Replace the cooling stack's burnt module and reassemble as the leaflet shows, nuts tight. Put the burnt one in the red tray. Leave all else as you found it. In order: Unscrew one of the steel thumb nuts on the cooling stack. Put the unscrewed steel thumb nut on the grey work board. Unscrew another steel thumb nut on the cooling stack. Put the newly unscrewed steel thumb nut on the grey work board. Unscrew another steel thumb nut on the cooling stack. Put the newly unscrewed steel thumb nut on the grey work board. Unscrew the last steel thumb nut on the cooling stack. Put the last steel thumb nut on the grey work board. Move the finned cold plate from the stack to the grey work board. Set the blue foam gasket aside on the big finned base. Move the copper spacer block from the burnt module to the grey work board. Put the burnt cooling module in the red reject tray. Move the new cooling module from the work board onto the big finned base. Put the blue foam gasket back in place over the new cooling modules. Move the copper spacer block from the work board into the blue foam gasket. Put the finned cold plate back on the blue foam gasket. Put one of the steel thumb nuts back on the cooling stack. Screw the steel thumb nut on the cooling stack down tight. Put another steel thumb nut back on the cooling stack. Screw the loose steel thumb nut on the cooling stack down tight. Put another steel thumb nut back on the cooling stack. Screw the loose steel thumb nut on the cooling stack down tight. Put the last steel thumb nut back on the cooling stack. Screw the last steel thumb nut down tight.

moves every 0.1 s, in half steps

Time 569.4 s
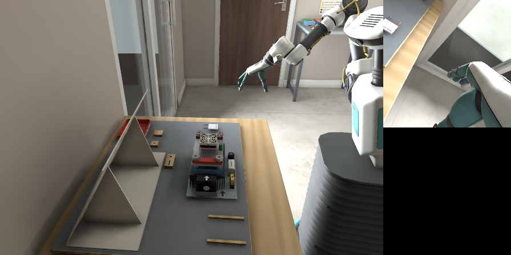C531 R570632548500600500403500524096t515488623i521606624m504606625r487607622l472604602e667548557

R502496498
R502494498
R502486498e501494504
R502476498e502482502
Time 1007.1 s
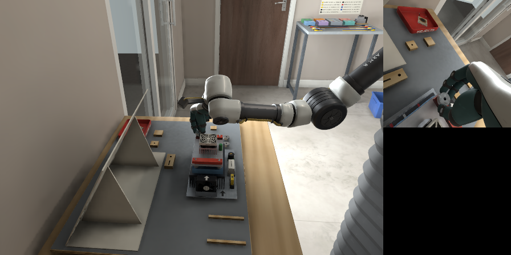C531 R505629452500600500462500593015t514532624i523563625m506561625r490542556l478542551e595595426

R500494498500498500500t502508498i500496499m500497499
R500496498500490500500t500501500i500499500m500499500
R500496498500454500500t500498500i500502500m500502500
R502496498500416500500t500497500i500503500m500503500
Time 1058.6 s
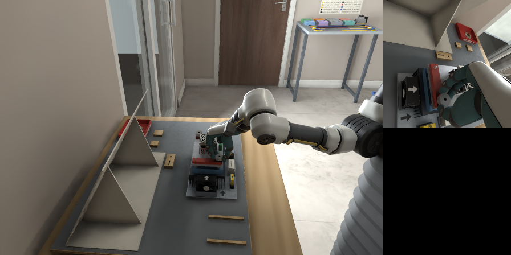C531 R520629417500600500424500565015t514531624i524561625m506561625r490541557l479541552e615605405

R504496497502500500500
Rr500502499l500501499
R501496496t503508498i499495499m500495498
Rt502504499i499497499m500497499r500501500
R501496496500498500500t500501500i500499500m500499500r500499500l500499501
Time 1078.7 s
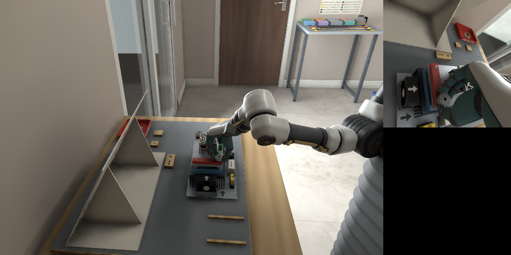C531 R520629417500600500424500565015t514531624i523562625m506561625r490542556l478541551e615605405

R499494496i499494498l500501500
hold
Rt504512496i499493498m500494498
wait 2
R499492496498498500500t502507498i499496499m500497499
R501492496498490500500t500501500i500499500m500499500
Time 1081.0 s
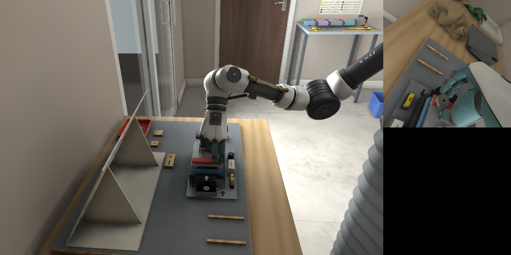C531 R519629416500600500483500401022t514527624i523564625m506564625r490543556l478542551e598595440

Rt500503500
Rt500503500
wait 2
R504498499
Rt501503499
hold
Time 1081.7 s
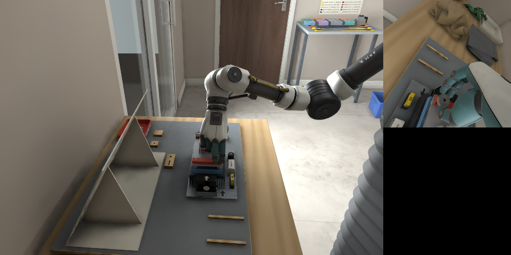C531 R520629417500600500483500401021t513528624i523564625m506564625r490543556l478542551e598595440

R502498498
hold
R502498498500502500500t501499501i500497501m501496501r500497510l501497509
Rt501498501
R504498497502504500500i500496500m500496500
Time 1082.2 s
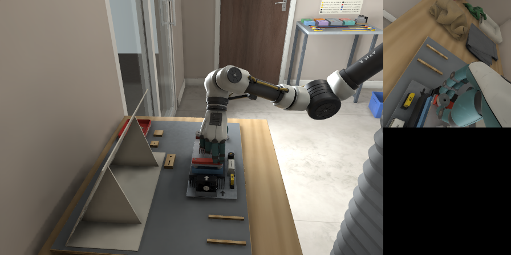C531 R519629417500600500482500402019t514528624i523562626m507562626r490540563l479539558e598595440

R504496497502506500500t501505499i500499499m500500499l500500502
R504496499500530500500t501511497i500498498m499498497r500500498l500500498
R502498500500570500500t502516496i499496498m500496497r500500497l501500497
R504498497500602500500t502514496
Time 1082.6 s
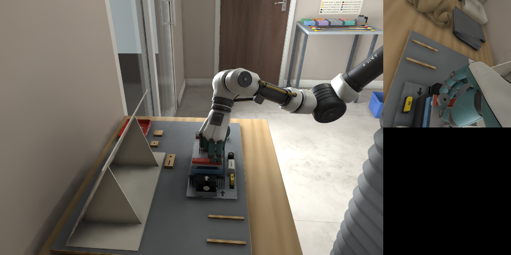C531 R519629417501600500450501413016t514530624i524561625m506561624r490540563l479539558e604599441

R503496495500612502500i499494499m500494499r500500497l501501497
R503496495502614502500i499494498m500494498r500500497
R501496496502614500500t503512497l500500498
R501496496502610500500r500501497l500500498
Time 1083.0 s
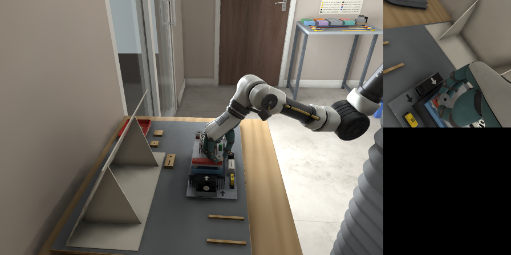C531 R520629417501600500403501477016t513530624i523561625m507561625r490540560l479540555e616607429

R502496498502610502500
R502496498502610502500i499495499r500501497l500501498
R501496496502612500500
R501496496502598500500
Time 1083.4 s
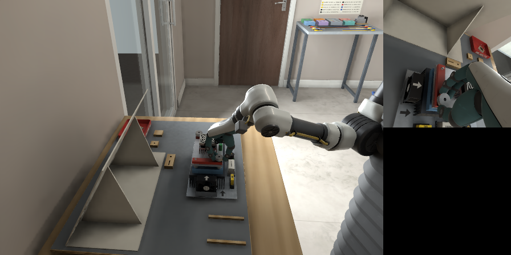C531 R520629417500600499411501545016t514530624i523561625m507561625r490541557l478541553e617607409

R501496496504556499500i499494498r500501499l500501498
hold
hold
R502494498500498500500t503511498i499495499m499494498
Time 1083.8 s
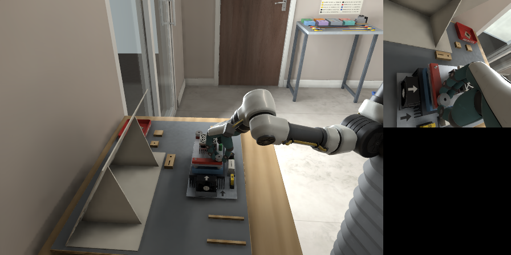C531 R520629417501600500424500565016t514530624i523561625m507562625r490542557l478542551e615605405

R502496498500490500500t501504499i500498499m500498499
R502496498500458500500t500499500i500501500m500501500l500500501
R502496498500426500500t500498500i500502500m501503500
R502496498500406500500t500498500i500502500m500502500
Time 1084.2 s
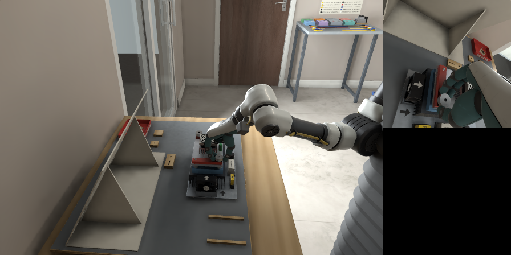C531 R520629417501600500406500534020t514528624i524563625m507564625r490542557l478542552e617607410

R502496500498404500500
R502496500498402500500t500500499
R504498499498402500500t500501500i500501500m500501500r500499501
R502498500498404500500t500501500i500501500
